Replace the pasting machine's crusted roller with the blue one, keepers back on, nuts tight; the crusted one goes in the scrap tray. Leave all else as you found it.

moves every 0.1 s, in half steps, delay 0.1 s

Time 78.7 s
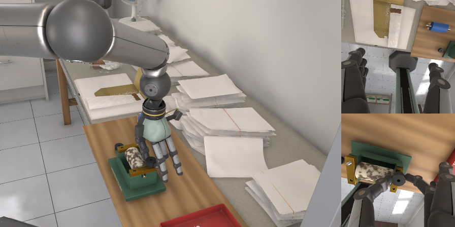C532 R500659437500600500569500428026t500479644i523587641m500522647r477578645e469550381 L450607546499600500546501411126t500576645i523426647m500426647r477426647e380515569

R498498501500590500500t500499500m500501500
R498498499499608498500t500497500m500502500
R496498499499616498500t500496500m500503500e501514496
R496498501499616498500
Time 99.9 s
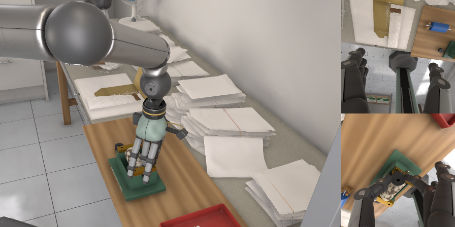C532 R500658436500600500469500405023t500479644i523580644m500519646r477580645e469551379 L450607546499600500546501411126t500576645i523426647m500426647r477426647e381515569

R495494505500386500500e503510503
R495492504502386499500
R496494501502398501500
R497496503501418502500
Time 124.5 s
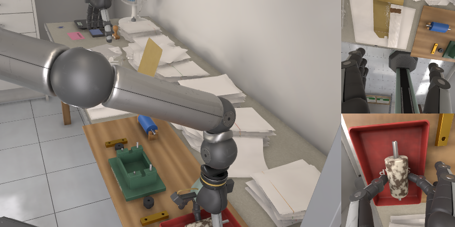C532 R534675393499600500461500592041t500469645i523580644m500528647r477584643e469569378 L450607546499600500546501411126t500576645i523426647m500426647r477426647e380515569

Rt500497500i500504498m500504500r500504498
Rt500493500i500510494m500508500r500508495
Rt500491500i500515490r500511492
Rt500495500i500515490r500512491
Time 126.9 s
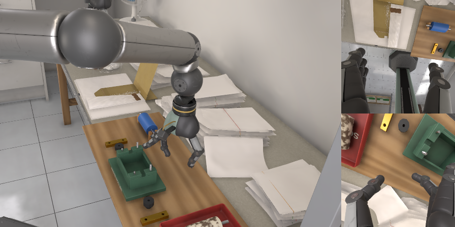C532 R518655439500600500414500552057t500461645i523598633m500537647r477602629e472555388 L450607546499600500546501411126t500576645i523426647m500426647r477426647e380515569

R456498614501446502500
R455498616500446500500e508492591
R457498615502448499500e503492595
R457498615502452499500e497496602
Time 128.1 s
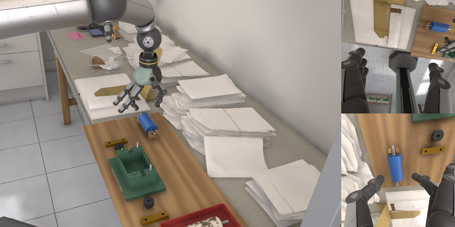C532 R493655506500600499408500462057t500461645i523598633m500537647r477602629e469554442 L450607546500600500546500411126t500576645i523426647m500426647r477426647e380515569

R497538503500498500500
R498532499
R498518499
hold
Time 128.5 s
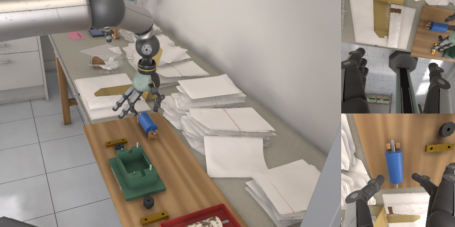C532 R493663508500600500409500460057t500461645i523598633m500537647r477602629e468559446 L450607546500600500546500411126t500576645i523426647m500426647r477426647e380515569

hold
hold
hold
R499498496
R501500496
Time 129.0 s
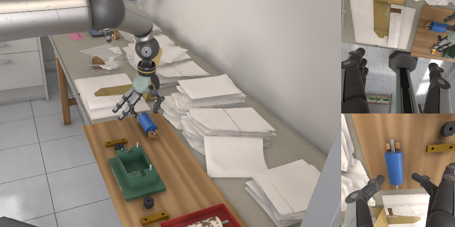C532 R493664508500600500408500460057t500461645i523598633m500537647r477602629e468559446 L450607546500600500546500411126t500576645i523426647m500426647r477426647e380515569

R501500496
hold
hold
hold
R504506499
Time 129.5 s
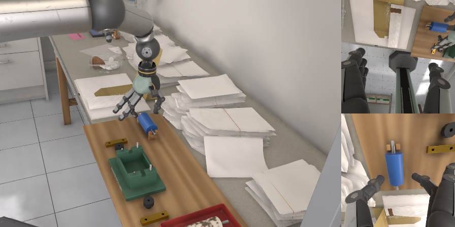C532 R493664508500600500408500460057t500461645i523598633m500537647r477602629e468560445 L450607546500600500546500411126t500576645i523426647m500426647r477426647e380515569

R508516500t500502500m500498500
R506532500m500497500
R504540499t500506499i500503498m500490498r500497503
R501536498t500503500i500505496m500498500r500500499
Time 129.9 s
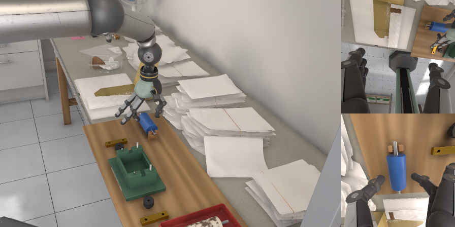C532 R495671508500600500408500460052t500463645i523598633m500533646r477602630e467564448 L450607546500600500546500411126t500576645i523426647m500426647r477426647e380515569

R499526498t500505500m500497500
R498512499502502499500t500507501m500496501
Rt500504500
Rt500505500m500495500
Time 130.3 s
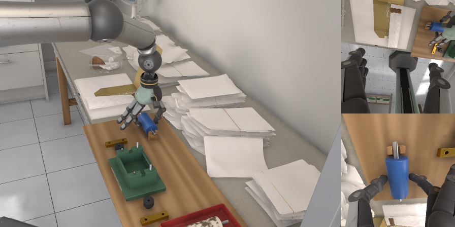C532 R495674508500600500408500460042t500469645i523601630m500529647r477598633e467567448 L450607546500600500546500411126t500576645i523426647m500426647r477426647e380515569

Rt500502500m500498500
Rt500507498i500499500m500490497r500503498
Rt500513497i500496503m500481494r500499500
Rt500516495i500493505m500477492r500496503
R498488499t500515496i500494504r500494505
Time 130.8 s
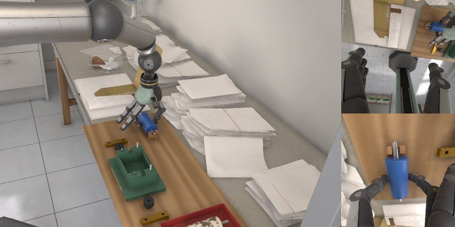C532 R495674508500600500408500460039t500471645i523598633m500527646r477599633e467567448 L450607546500600500546500411126t500576645i523426647m500426647r477426647e380515569

R498474499t500516496i500497502m500477493r500493505
R499450498i500499501r500493505
R499432496t500515496r500494504
R496426495i500501499m500476492r500494504e500452494
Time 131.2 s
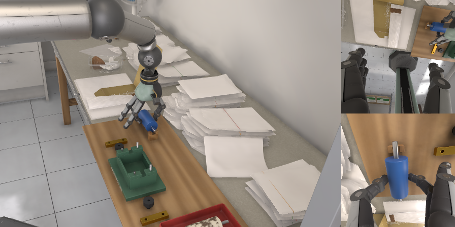C532 R495669508500600500408500460038t500472645i523588641m500527646r477591638e467563446 L450607546499600500546500411126t500576645i523426647m500426647r477426647e380515569

R498428492
R496442478
R493454460i500497501
R494474441i500496502
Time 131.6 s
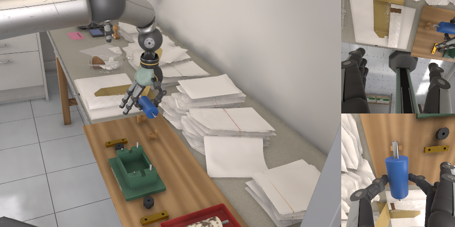C532 R495655506500600500408500460038t500472645i523588640m500527646r477585642e469553442 L450607546500600500546500411126t500576645i523426647m500426647r477426647e380515569

R495490427i500495503
R491498405i500494503
R488496387
R486496379
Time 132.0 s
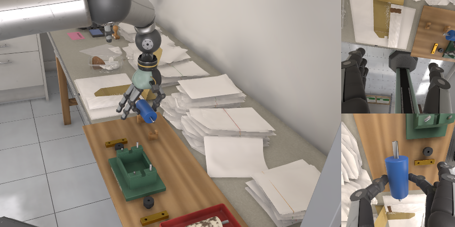C532 R493652490500600500408500460038t500472645i523583643m500527646r477585642e473550425 L450607546500600500546500411126t500576645i523426647m500426647r477426647e380515569

R485498378498500501500i500497501e500488394
R486498381
R486498390
R490498409
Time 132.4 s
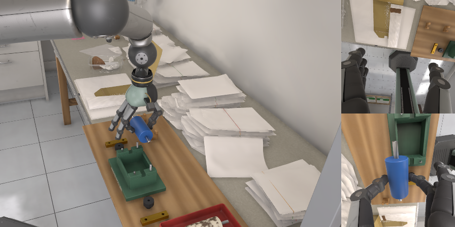C532 R491652464500600500408500461038t500472645i523578645m500527646r477585642e473547399 L450607546500600500546500411126t500576645i523426647m500426647r477426647e380515569

R492498432
R495504458
R496512476
R495518491
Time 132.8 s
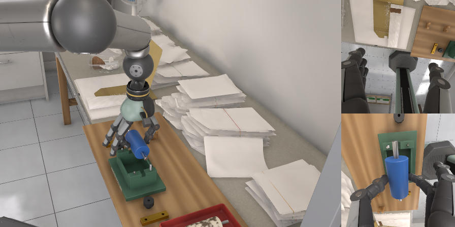C532 R489653447500600500408500461038t500472645i523578645m500527646r477585642e470549384 L450607546500600500546501411126t500576645i523426647m500426647r477426647e381515569

R498518499
R498510501
hold
hold
